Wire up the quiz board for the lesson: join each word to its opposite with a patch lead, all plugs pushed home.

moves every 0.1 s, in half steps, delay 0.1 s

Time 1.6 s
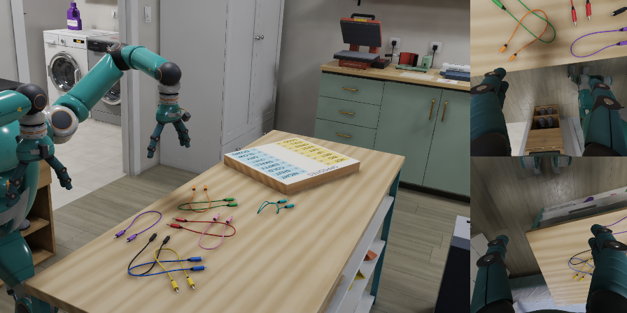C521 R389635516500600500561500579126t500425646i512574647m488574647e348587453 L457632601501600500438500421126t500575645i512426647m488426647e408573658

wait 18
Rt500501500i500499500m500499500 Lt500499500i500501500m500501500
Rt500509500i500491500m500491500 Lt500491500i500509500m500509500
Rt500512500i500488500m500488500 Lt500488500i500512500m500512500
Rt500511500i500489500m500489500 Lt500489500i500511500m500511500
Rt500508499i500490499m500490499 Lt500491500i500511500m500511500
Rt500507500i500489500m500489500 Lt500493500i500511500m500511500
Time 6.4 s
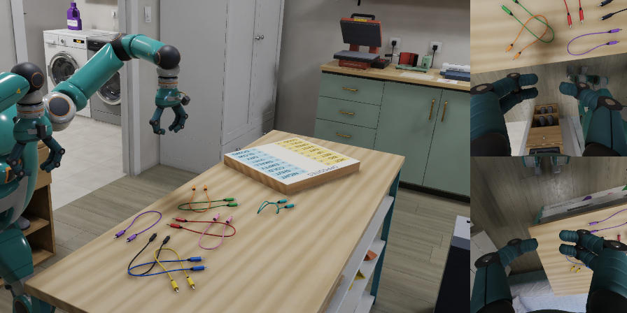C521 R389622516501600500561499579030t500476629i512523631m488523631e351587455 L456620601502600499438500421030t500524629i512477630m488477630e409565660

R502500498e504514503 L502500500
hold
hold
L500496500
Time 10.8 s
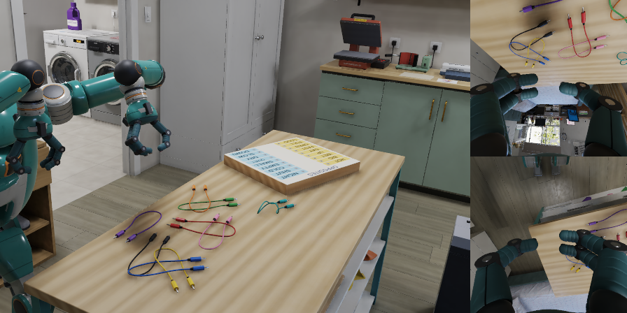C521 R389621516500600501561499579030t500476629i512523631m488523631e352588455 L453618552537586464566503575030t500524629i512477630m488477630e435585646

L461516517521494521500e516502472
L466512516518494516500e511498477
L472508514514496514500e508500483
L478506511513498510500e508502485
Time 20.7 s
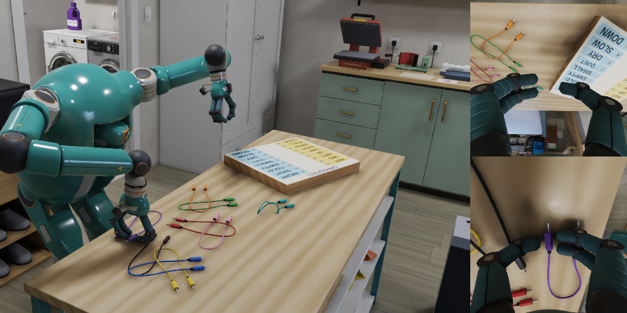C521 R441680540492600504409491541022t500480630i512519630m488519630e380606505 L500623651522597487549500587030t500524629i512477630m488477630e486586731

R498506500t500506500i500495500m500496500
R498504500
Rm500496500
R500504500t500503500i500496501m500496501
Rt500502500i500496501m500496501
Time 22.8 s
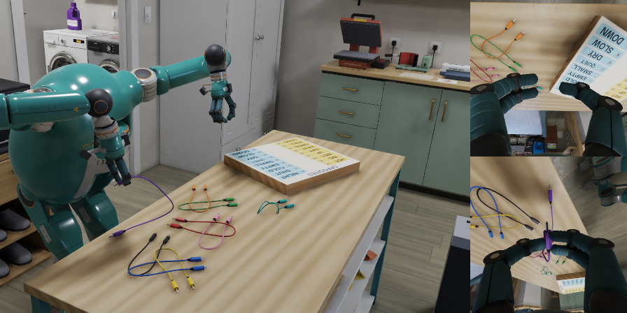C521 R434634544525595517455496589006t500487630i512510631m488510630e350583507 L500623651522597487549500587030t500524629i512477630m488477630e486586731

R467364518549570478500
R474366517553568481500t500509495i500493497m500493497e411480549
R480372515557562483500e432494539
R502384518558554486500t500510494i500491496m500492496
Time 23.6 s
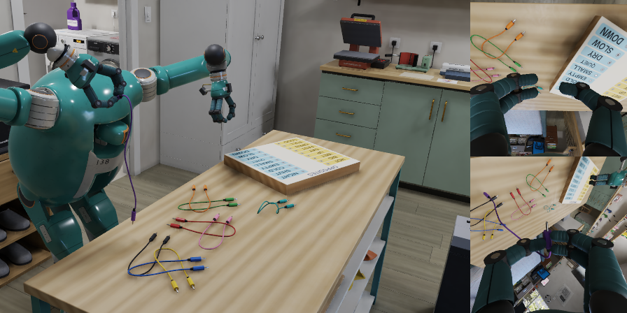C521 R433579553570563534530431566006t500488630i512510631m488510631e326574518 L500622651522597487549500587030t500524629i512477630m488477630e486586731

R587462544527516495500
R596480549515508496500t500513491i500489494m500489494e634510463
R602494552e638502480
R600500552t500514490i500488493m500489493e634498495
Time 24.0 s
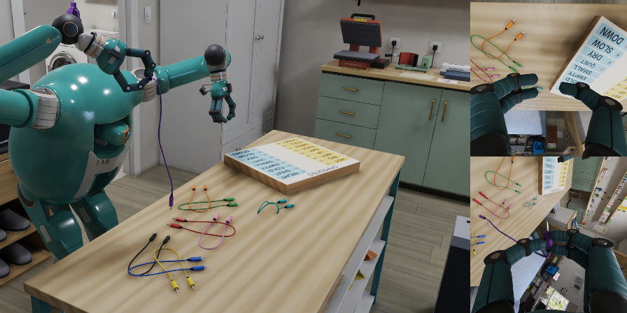C521 R452570563576553537535418546006t500488630i512510631m488510631e352576508 L500623651522597487549500587030t500524629i512477630m488477630e486586731

R592502549500502500500e618494508
R583500543e599492515
R577500540t500515489i500487492m500487492e586492519
R564500533e566494519
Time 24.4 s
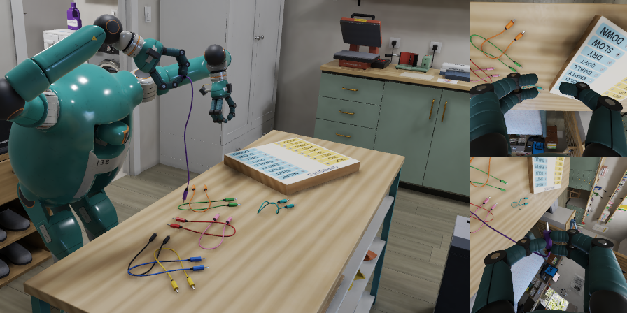C521 R473570574576553537535418546006t500488630i512510631m488510631e378575510 L500622651522597487549500587030t500524629i512477630m488477630e486586731

R551502525t500516488e550496517
R528500514
R511500506
R502500500
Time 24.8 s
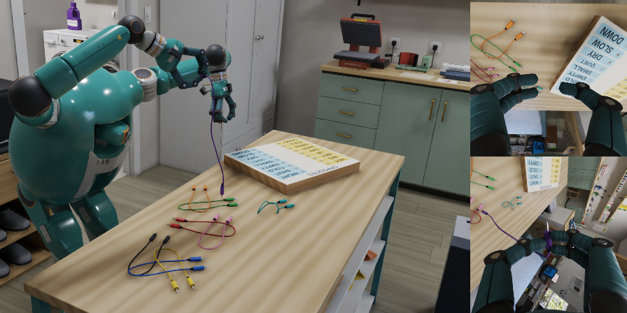C521 R484570580576553537535418546005t500488630i512510631m488510631e390574513 L500622651522597487549500587030t500524629i512477630m488477630e486586731

hold
hold
hold
B500502500
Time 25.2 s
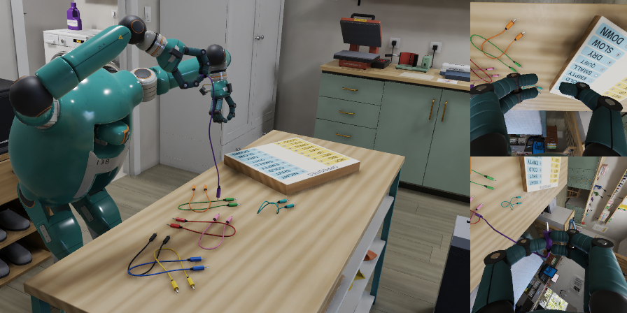C521 R484570580576553536535418546005t500488630i512510631m488510631e390574513 L500623651522597487549500587030t500524629i512477630m488477630e486586731

B500505500
B500509500
B500513500
B501516500
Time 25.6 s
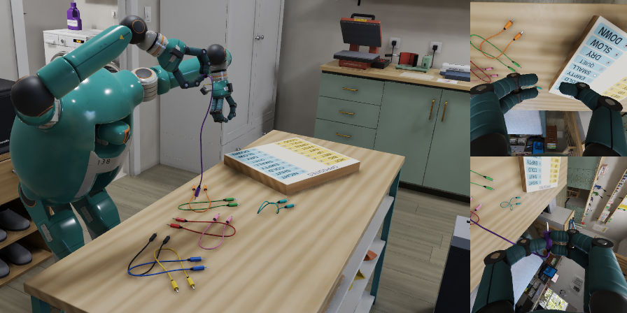C521 R485570581576553536535418546005t500488630i512510631m488510631e391574515 L501622653522597487549500587030t500524629i512477630m488477630e487586732

B501519500
B501521500
B500524500
B500527500
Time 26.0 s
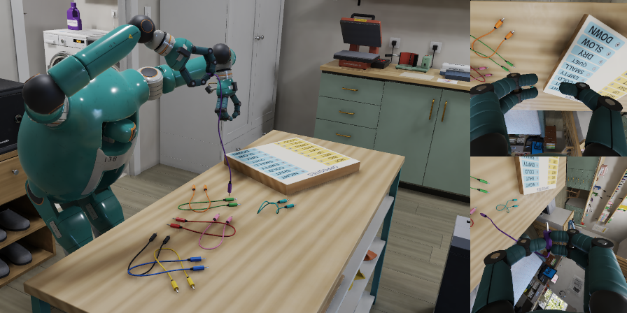C521 R488570587576553537535418546005t500488630i512510631m488510631e395574522 L505623659522597487549500587030t500524629i512477630m488477630e491586739

B501529500
B501531500
B501533500
B501535500
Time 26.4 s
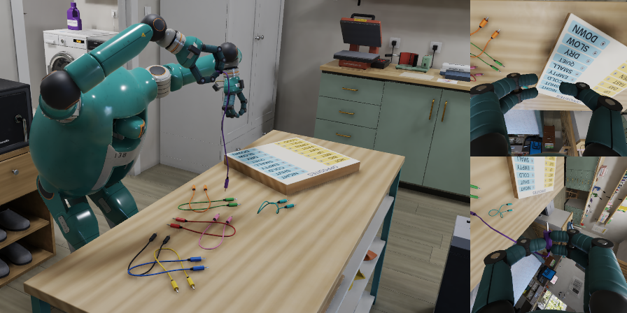C521 R494570598576553536535418546005t500488630i512510631m488510631e402574533 L511622669522597487549500587030t500524629i512477630m488477630e497586750

B501536500
B501537500
B501538500
B501538500
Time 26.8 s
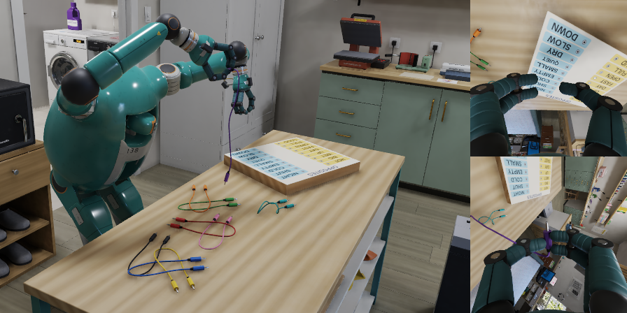C521 R503570613576553536535418546005t500488630i512510631m488510631e410574546 L520623684522597487549500587030t500524629i512477630m488477630e505586764

B501539500
B501539500
B501539500
B501539501
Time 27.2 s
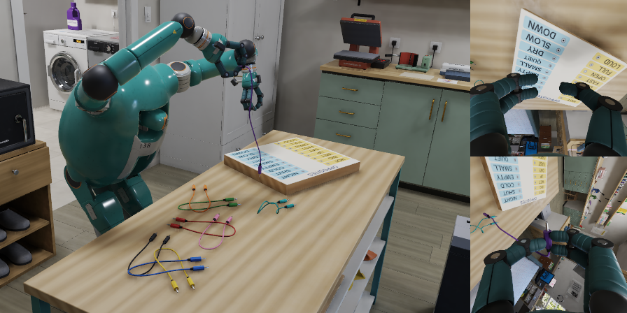C521 R512570627576553536535418546005t500488630i512510631m488510631e418574561 L528623699522597487549500587030t500524629i512477630m488477630e514586778

B501538501
B501536500
B501535500
B501533500
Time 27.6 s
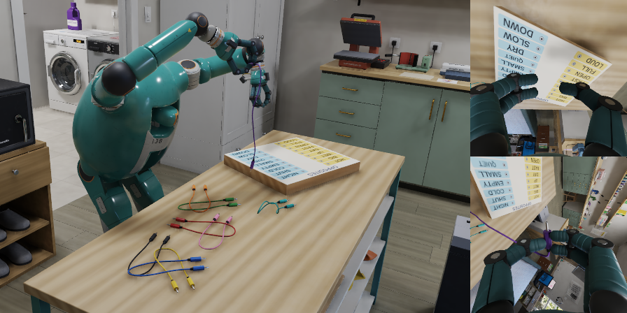C521 R520570642576553537535418546005t500488630i512510631m488510631e427574575 L537623713522597487548500587030t500524629i512477630m488477630e522586793

B501531500
B501529500
B500527500
B500525500
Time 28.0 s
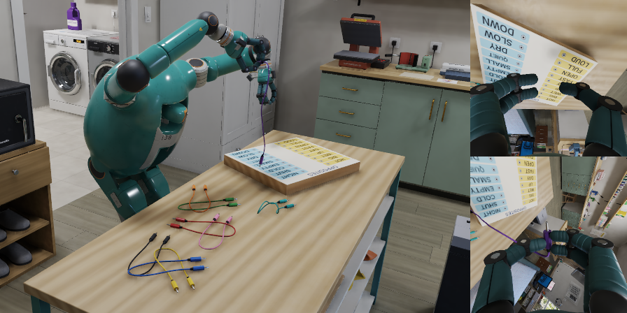C521 R527570652576553537535418546005t500488630i512510631m488510631e434574587 L543623724522597487548500587030t500524629i512477630m488477630e529586804

B501522500
B501519500
B500516500
B500513500
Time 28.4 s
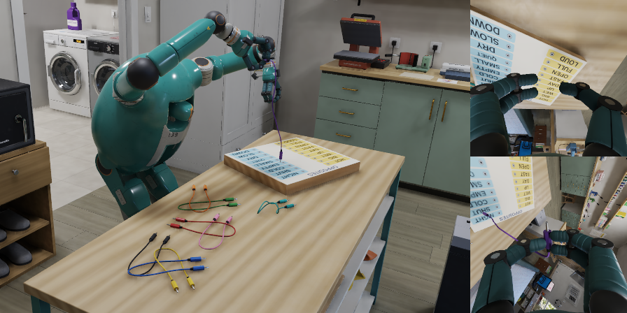C521 R532570662576553537535418546005t500488630i512510631m488510631e439574596 L549623734522597487548500587030t500524629i512477630m488477630e534586813

B500509500
B500506500
hold
hold
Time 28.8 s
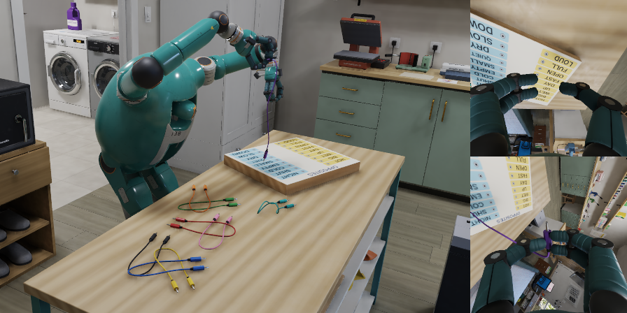C521 R534570666576553537535418546005t500488630i512510631m488510631e441574600 L551623738522597487548500587030t500524629i512477630m488477630e536586817

hold
hold
hold
L500500498
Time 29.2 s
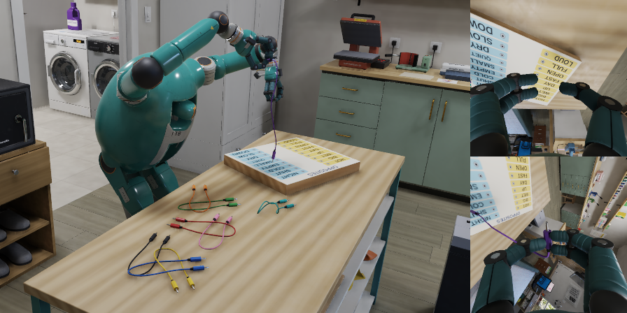C521 R534570666576553537535418546005t500488630i512510631m488510631e441574600 L551623737522597487548500587030t500524629i512477630m488477630e536586817

L494504483500502500500
R500500500 L487508464498504500500
R502500502 L478522439498508498500
L470536419498512498500
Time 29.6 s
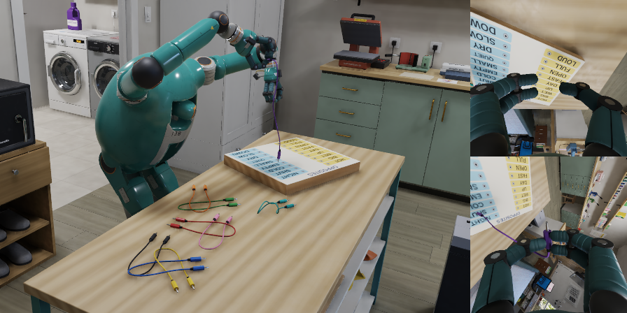C521 R534570666576553537535418546005t500488630i512510631m488510631e441574600 L550623735522597487549500587030t500524629i512477630m488477630e539587814

L468544409497518496500
R500502500 L466548407495520495500
R500510502 L464550406495520495500
R502518502 L464552408495520493500e521534414
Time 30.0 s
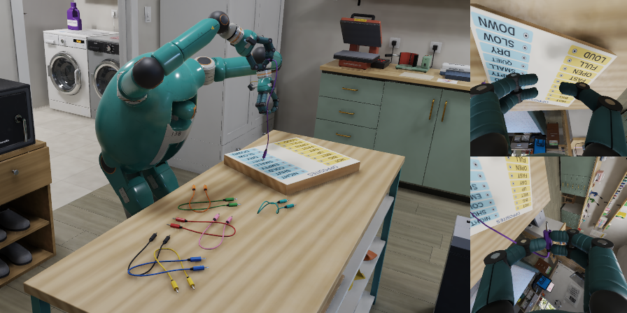C521 R535570666576553536535418546005t500488630i512510631m488510631e441574600 L544631717523596483558501581030t500524629i512477630m488477630e548594796

R502528500 L466554409495520493500e513532413
R502534502 L466554409495520495500
R500538500 L466550409495518495500
R500540500 L465544411495514495500
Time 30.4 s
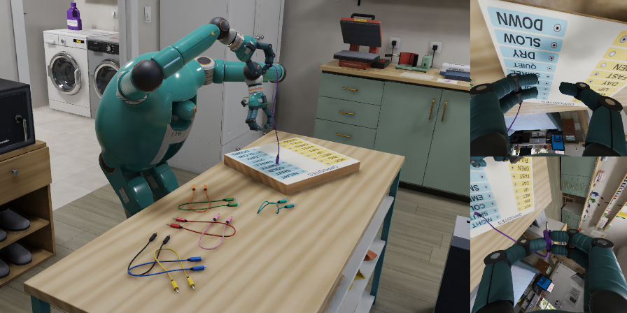C521 R535575667576553536535418546005t500488630i512510631m488510631e441576599 L535644694524594475571500570030t500524629i512477630m488477630e551602776

R500538500 L470540421497508496500
R500534502 L476538438498504498500
R500522500 L485530462
R500514500 L492520481
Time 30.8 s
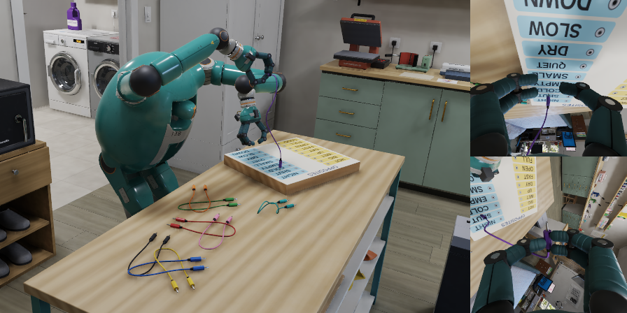C521 R535583667576553537535418546005t500488630i512510631m488510631e440580597 L529653677525593472576500565030t500524629i512477630m488477630e549609759

L497510492
hold
hold
hold
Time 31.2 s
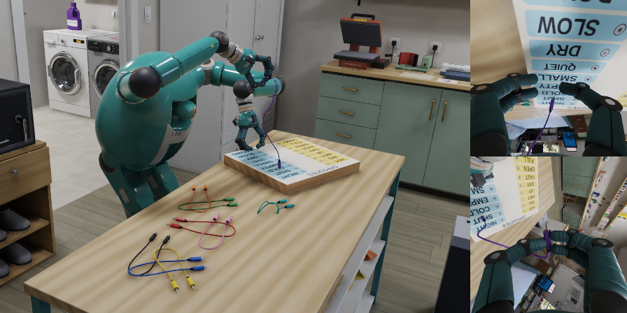C521 R535585667576553537535418546005t500488630i512510631m488510631e439581597 L528656674525593472576500565030t500524629i512477630m488477630e549611756

hold
L516504486501498494500
L534508470502496488500
L550510454502492482500
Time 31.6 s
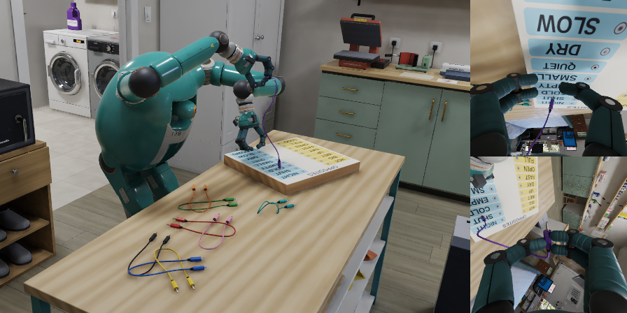C521 R535585667576553537535418546005t500488630i512510631m488510631e439581597 L529656673526592472575499566030t500524629i512477630m488477630e549611755

L562512446503492478500
L564514444503492478500
L559512447501492480500
L548510454500496486500
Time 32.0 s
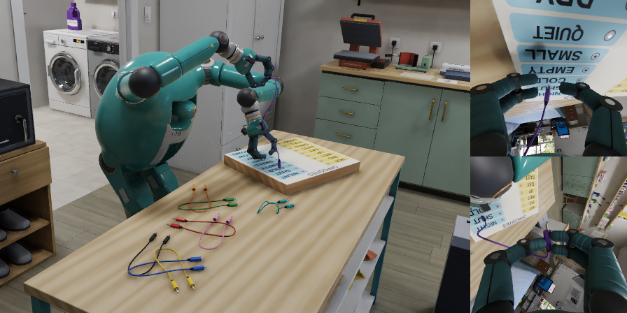C521 R535585667576553537535418546005t500488630i512510631m488510631e439581597 L542659663540588476570487570030t500524629i512477630m488477630e546610746

L540508459499498494500
L531506466
L522506473e492494483
L512504485
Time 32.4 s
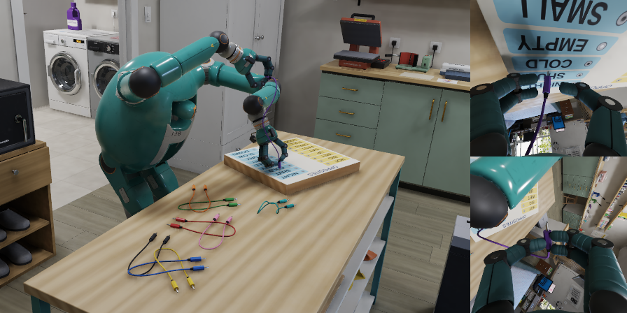C521 R535585667576553537535418546005t500488630i512510631m488510631e439581597 L551660654546586477568482572030t500524629i512477630m488477630e543611739

hold
hold
hold
hold
Lt500497500i500504500m500504500
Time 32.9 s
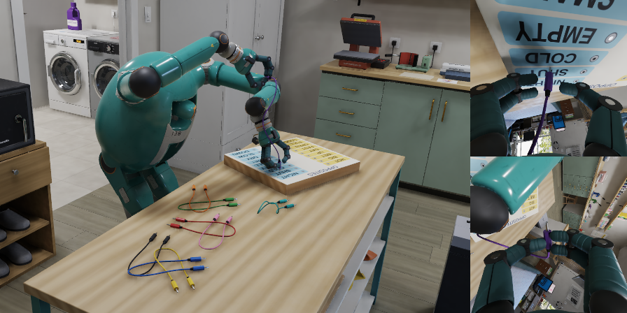C521 R535585667576553537535418546005t500488630i512510631m488510631e439581597 L553661652546585477568483572030t500524629i512477630m488477630e542610738

Li500505500m500505500
Lt500496500i500505500m500505500
Rt500517487i500487493m500486491 Lt500497500i500505500m500505500
Lt500497500i500505500m500505500
Lt500497500i500505500m500505500
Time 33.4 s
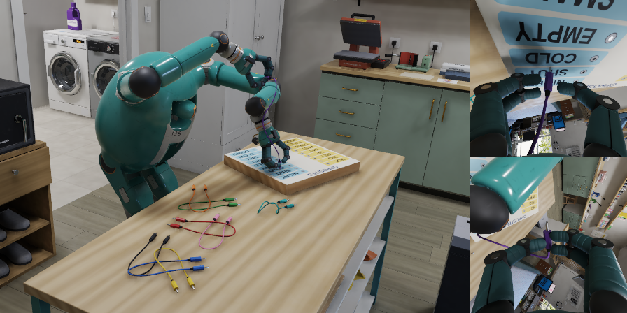C521 R535585667576553537535418546005t500488630i512510631m488510631e439581597 L553661652546585477568483572022t500521629i512482630m488482630e542610738

Lt500497500i500505500m500505500
Lt500496500i500505500m500505500
Lt500496500i500505500m500505500
Lt500496500i500505500m500505500
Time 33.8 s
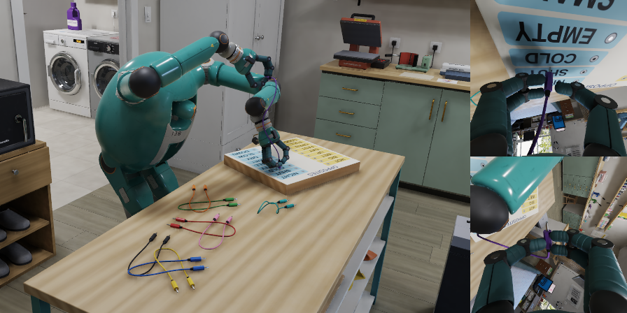C521 R535585667576553537535418546005t500488630i512510631m488510631e439581597 L553661652546585477568483572012t500517630i512488631m488488631e542610738

Lt500496500i500505500m500505500
Lt500501500i500499500m500505500
Lt500499498i500502498m500500499
Lt500497497i500504497m500501498
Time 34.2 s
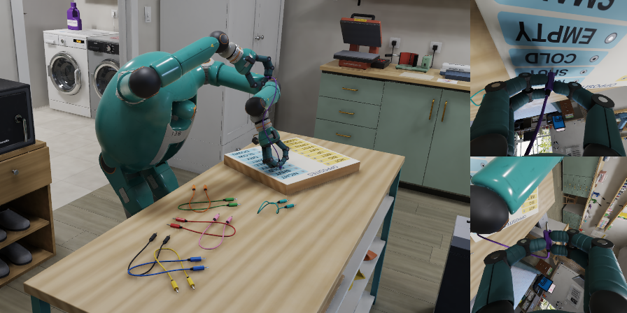C521 R535585667576553537535418546005t500488630i512510631m488510631e439581597 L553661652546585477568483572005t500514630i512491632m488494631e542610738

Lt500494496i500506496m500502497
Lt500494497
L500496502t500495498i500506497m500502499
R499500492 L499486510t500497499i500504498m500500501
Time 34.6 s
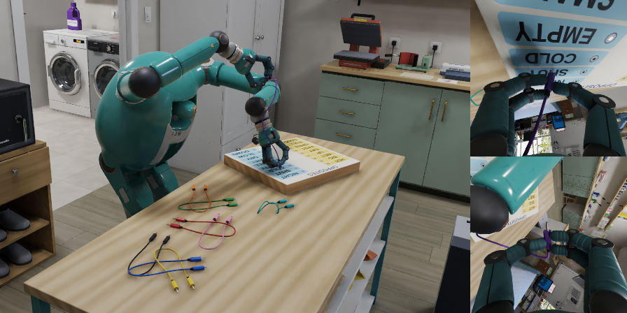C521 R535585667576553537535418546005t500488630i512510631m488510631e439581597 L553661652546585477568483572003t500513628i512491631m488495628e542610738

R496502483 L497476522t500498500m500499502
R494502469 L492476547i500505498m500499501
R492500457 L488480575500500502500i500504498
R491500444 L485482595497504510500
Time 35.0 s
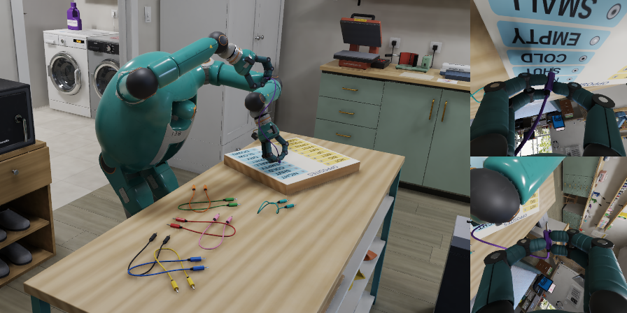C521 R534586663576553537535418546005t500488630i512510631m488510631e437581596 L552657657547585477568483572004t500513629i512491631m488495629e545608743

R489500434 L483476599491506521500i500505498
R486500425e449504489 L485454571488508531500t500497498m500501499
R485502417e447502491 L490428533485510538500t500496498i500506497
R482506411 L495414491482512542500t500495497m500502499
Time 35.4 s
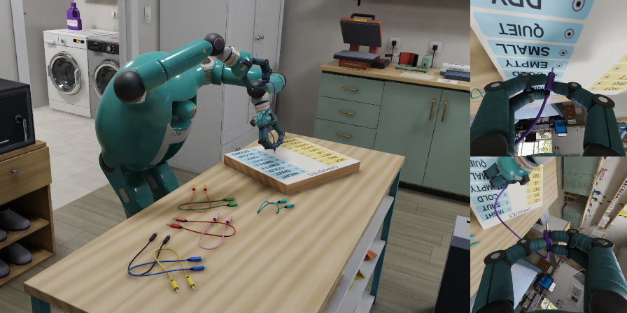C521 R532585649577553537535418546005t500488630i512510631m488510631e427583593 L548651676534589470572496569004t500513629i512491631m488495629e550607764

R478508408 L503414464482512544500i500507496
R476512410 L506418452480512544500
R473518412 L509418451478512544500t500497498i500506497m500499500
R470528419 L508420453478512542500t500496498m500499500
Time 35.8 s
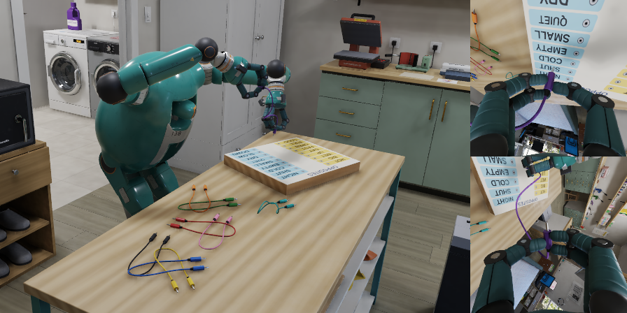C521 R528587632577553537535418545005t500488630i512510631m488510631e415585591 L547634672505590457574525562003t500513629i512491631m488496629e551603767

R469542429 L508418455479512540500
R477562461 L507418461479510536500
R488576496498500502500 L504420466482508530500t500497498m500501500
R504580529491504507500e496502499 L503430476487506524500e492480467
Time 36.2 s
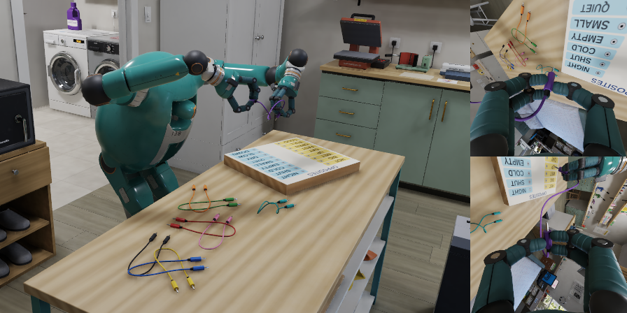C521 R522596615577553537535418545005t500488630i512510631m488510631e405587591 L548614661472577443566559547003t500513629i512491631m488495629e550602759

R516574548482506512500 L502442486490506517500e495476477
R522564559476508513500 L501460494495502509500
R526562562474510515500 L498476498497500506500
R530556560472512516500
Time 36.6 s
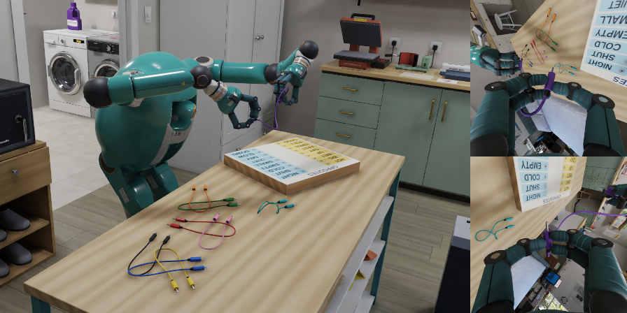C521 R524613624574562527542426553005t500488630i512510631m488510631e409589591 L548601657459568439559571540003t500513629i512491631m488496629e548598753

R533558559469512518500 L500498500
R533556557467512518500e613510515
R533554555466512516500e618508526
R533554555466514516500e622510536
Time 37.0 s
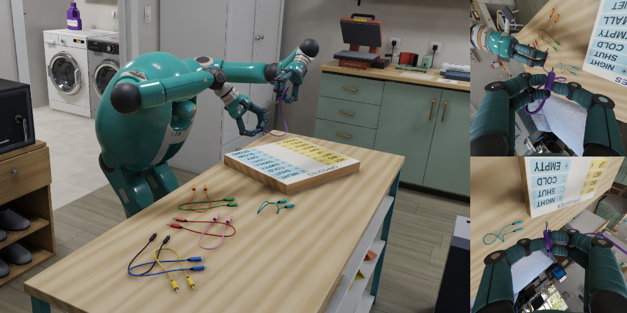C521 R530624635567573509554443562005t500488630i512510631m488510631e430592592 L548600657458567439558572539003t500513629i512491631m488496629e548598753

R533558553468514516500e623512548
R532560547468512516500e612510555
R531560542470512516500
R527562540472510514500
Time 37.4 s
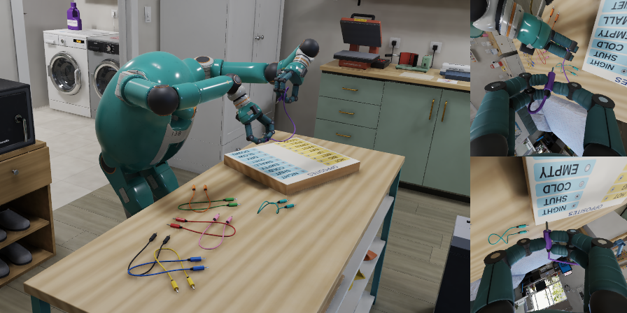C521 R537638647557580481566470568005t500488630i512510631m488510631e455594602 L548600657459567439558571539003t500513629i512491631m488496629e548597753

R524560535474508511500
R521560527479508509500
R515556520481506508500
R510550513485504506500
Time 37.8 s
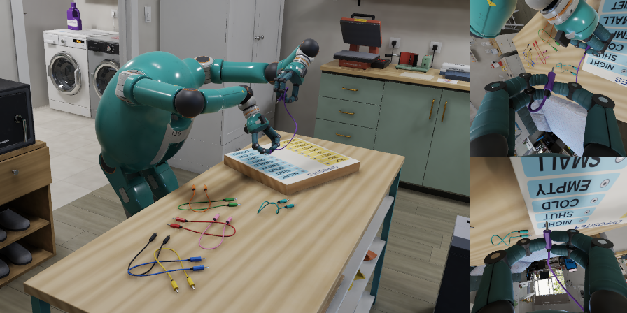C521 R542652655547579461573489567005t500488630i512510631m488510631e472599615 L548600657459567439558571539003t500513629i512491631m488496629e548597753

R507544509489504505500 Lt500495498m500501500
R503534504494504503500
R501526504496502503500
R502518502
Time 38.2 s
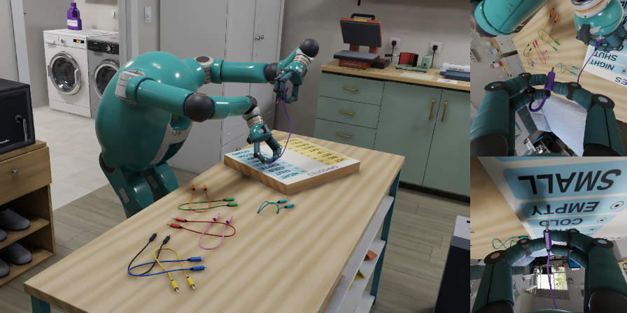C521 R544661657543577453576498565005t500488630i512510631m488510631e478604622 L548600657459567439558571539003t500513629i512491631m488496629e548597753

R502512502498500500500
hold
hold
hold
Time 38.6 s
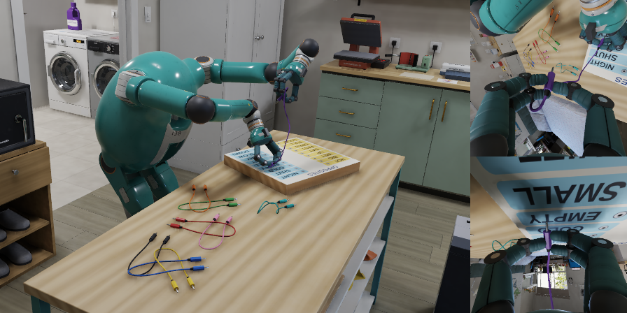C521 R544664657542576451576500565005t500488630i512510631m488510631e479606623 L548600657459567439558571539003t500513630i512491631m488496629e548597753

Rt500509494i500494497m500493496
Rt500499500i500499500m500499500
Rt500498500i500501500m500501500
Rt500497500i500503500m500503500
Rt500496500i500505500m500505500
